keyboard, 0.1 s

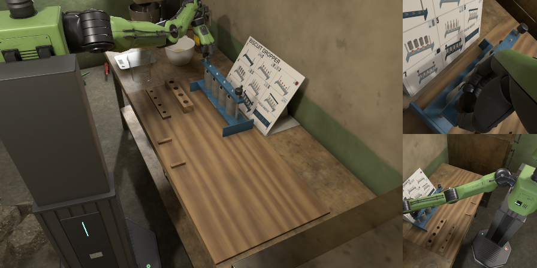R 23 746 1410, -7 99 13, 61 15 -78, 32, tips 15 23 124, 24 71 125, 6 69 125, -10 41 57. Base. Camera 969, 0 66 75, 100 0 0

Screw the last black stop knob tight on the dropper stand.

> s1 k3 q12 j1 z7 ring 0 -1 3
